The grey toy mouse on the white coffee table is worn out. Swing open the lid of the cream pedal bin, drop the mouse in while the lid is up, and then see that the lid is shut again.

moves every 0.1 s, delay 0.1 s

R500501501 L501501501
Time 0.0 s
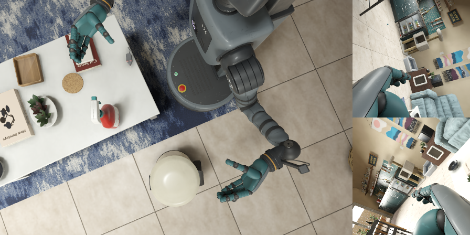C585 R445653312533485407407513465096t515488623i521606624m504606625r487607622l472604602e483703406 L542664217402484508512474596096t515512623i521394624m504394625r487393622l472396602e576715282

R499501502500500498500t500506501i500494501m500494500r500494500l500496502 L501501500
R496502503501501496500t500511501i500489501m500488500r500488500l500491504 L501502500
R491503505502503492500t500511501i500488501m500488500r500488500 L501503499499500499500
R487503508502505488500t500508500i500490500m500489500r500489500 L501504498498500498500
R484504510503506483500t500510501i500496501m500498500r500495500l501496502 L501505496498499497500
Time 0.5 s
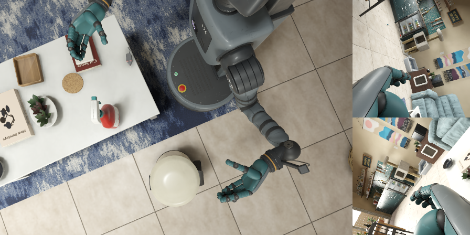C585 R442653314529484406408523468080t515499624i521594626m504595625r488595622l472596606e483703406 L542665216402485508512475596096t515512623i521394624m504394625r487393622l472396602e576715282

R483505511505508480500t500502500i500499500m500498500r500499500l501496502 L502507495498499496500
R483507512506510478500t500506500i500498500m500498500r500499500 L503508495497499496500
R486508513506510478500t501516500i500491500m500494500l500498501 L503509494497499496500
R489509513507511478500t500500499i500499500m500498500 L503510492497499495500
R492509512507511479500t500496500 L503512491496499494500
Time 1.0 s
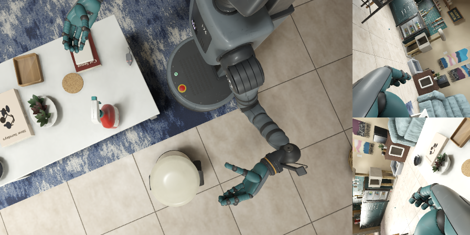C585 R432657320506487401421560487060t516512625i521586626m504589625r488590622l473592608e478698408 L543669213401493507509479597096t515512623i521394624m504394625r487393622l472396602e577715281

R495509512508511479500 L503513491495498493500
R497510512508512479500 L504514490495498493500
R499510512508513479500e482483495 L504515489495498492500
R501510511508513480500 L505516488494498492500
R503510510508512480500 L505515488494498492500
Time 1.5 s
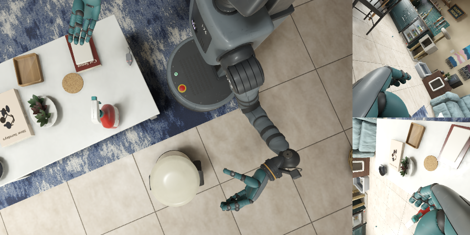C585 R429663327478507403455588517070t515505625i521589626m504589625r488590622l472592608e469688408 L545678206400509504503488599096t515512623i521394624m504394625r487393622l472396602e578714279

R505510511509513480500 L505516489495498491500
R506510511509513480500e483473497 L505516489495498491500
R507509510509513480500e484468501 L505516489494498492500
R508509510508514481500e486467500 L506516489494498492500
R509508509508514481500e488470500 L506516489495498491500
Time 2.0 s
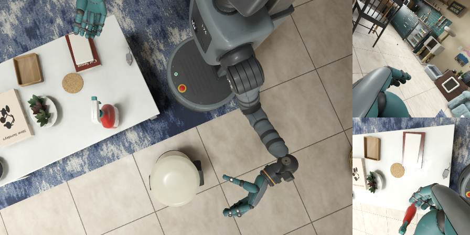C585 R431668332463532413493593537070t515505625i521589626m504589625r488590622l472592608e463678407 L547686200403523499499498600096t515512623i521394624m504394625r487393622l472396602e578713278

R510507509508514480500e489472497 L506515489495498491500
R511507509508515481500e490474494 L506516489495498492500
R511507509508515481500e492476495 L506516490495498492500
R511506508508515481500e493476495 L507516490494498491500
R511505507508515481500e494476495 L507515490494499492500
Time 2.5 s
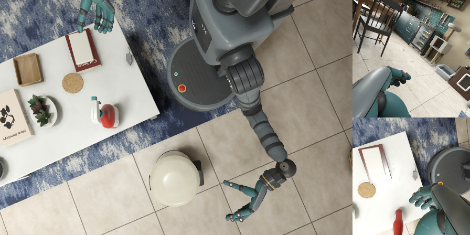C585 R436673337458559432538580546070t515505625i521589626m504589625r488590622l472592608e458664407 L551695193408539493496508600096t515512623i521394624m504394625r487393622l472396602e579713277

R512505508508515481500e495479494 L506515490495499492500
R512504507507515482500e497480497 L506514491496498492500
R512504507506515482500e498482498 L506513492496498493500
R512504507506516481500e499483499 L505511493496499494500e501500498
R512503507507516481500e500484499 L505510494496499494500e500500497
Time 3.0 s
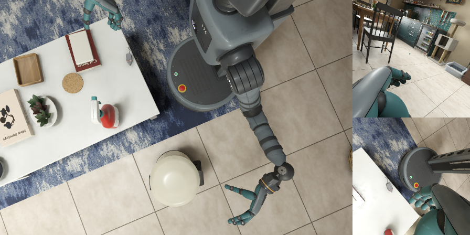C585 R444676342468584456579549537070t515505625i521589626m504589625r488590622l472592608e457652406 L554704187415552486495519598096t515512623i521394624m504394625r487393622l472396602e579713276

R512503507506515482500e501485501 L504509495497499495500
R511503506506515482500e502487503 L504508496497499496500
R510503506505515484500e502487502 L503507496498499497500
R509503505504513487500e502494503 L503506497498500497500
R507502504503509490500e500499500 L502504498
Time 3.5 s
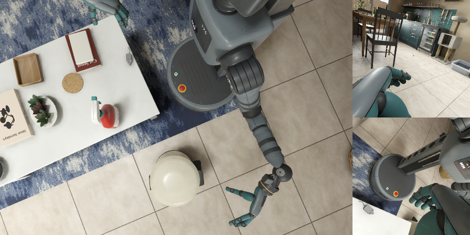C585 R450677346485595471596520517070t515505625i521589626m504589625r488590622l472592608e457647407 L556708184420557483496523597096t515512623i521394624m504394625r487393622l472396602e579713275

R504502503502506493500e500499500 L502503499499500499500
R502502502501503496500
hold
R501501501500500500500 L501500501500499500500
hold
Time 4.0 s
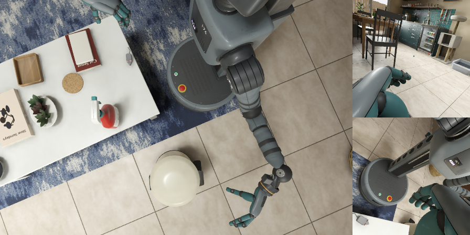C585 R452678347492597475599510510070t515505625i521589626m504589625r488590622l472592608e458647408 L557709184421558482496525597096t515512623i521394624m504394625r487393622l472396602e579712275

hold
L500501500
hold
R501502502
hold
hold
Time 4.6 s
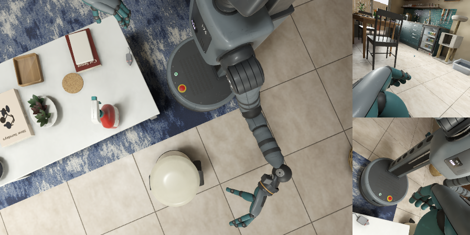C585 R452678347492596475599511510070t515505625i521589626m504589625r488590622l472592608e458647408 L557709183421558481496525597096t515512623i521394624m504394625r487393622l472396602e578712275

hold
R501502501 L501502501
R501506501e500503499 L501505501e502504498
R500511501e499509498 L501510501e502510498
R500514501e499513498 L500514500e502514498
R501518500e499516499 L500518500e502517498
R501523500e500519499 L501523501e501519499
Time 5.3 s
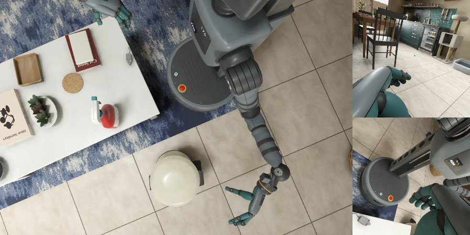C585 R452682347492596475599511510070t515505625i521589626m504589625r488590622l472592608e458651408 L557713184421558481495525597096t515512623i521394624m504394625r487393622l472396602e579717275

R500527501e500520500 L501527501e500520500
R500525501e500520500 L500525500e500520499
R501522501e500519499 L500521500e501519498
R501520501e500518499 L501520501e502518498
R500519501e500517499 L501519501e502518498
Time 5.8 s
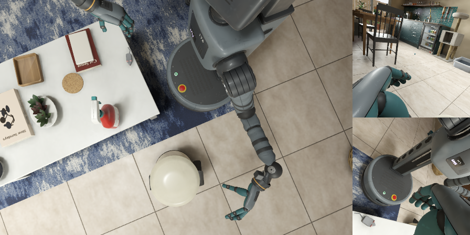C585 R452695347492597475599511510070t515505625i521589626m504589625r488590622l472592608e458663408 L557726183421558482495525597096t515512623i521394624m504394625r487393622l472396602e578728275

R500520501e500517499 L500520501e501519498
R501522500e500518499 L500521500e501519498
R501521500e500518499 L500521500e502519498
R500521501e500519499 L501520500e502519498
R500520501e500518499 L501520501e502519498
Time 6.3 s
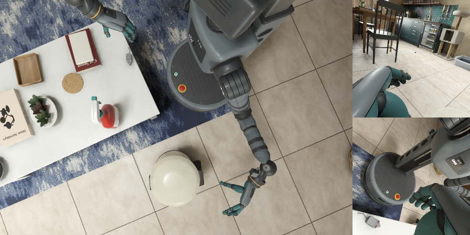C585 R452706347492596475599511510070t515505625i521589626m504589625r488590622l472592608e458674408 L557737184421558482495525597096t515512623i521394624m504394625r487393622l472396602e578739276

R500521501e500518499 L500521501e501519498
R501521501e500518499 L500520501e501519498
R501521501e500518499 L500520500e502519498
R500521500e500518499 L501521500e502519498
R500521500e499519499 L501521500e501519498
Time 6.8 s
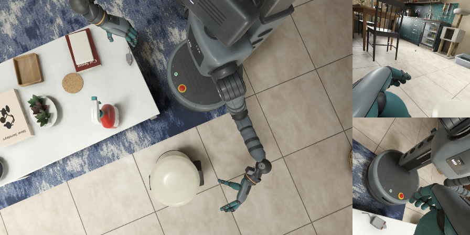C585 R452717347492597475599511510070t515505625i521589626m504589625r488590622l472592608e458686408 L557748184421558482496525597096t515512623i521394624m504394625r487393622l472396602e578751275

R501520501e500518499 L500520501e501519498
R501521501e500518499 L500520501e502519499
R500521501e500518499 L501521500e502519498
R500521500e499519499 L501521500e501519498
R501520500e499518499 L500519500e501519498
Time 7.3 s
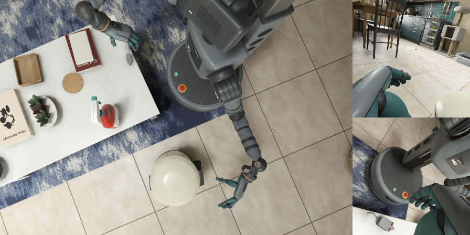C585 R452729347492596475599511510070t515505625i521589626m504589625r488590622l472592608e458697408 L557760184421558482496525597096t515512623i521394624m504394625r487393622l472396602e578762275

R501520501e500518499 L500519501e502519498
R500518501e500517499 L500518501e503519498
R500514501e499514498 L501514500e503517497
R500509500e499508498 L501508500e502510497
L500504500
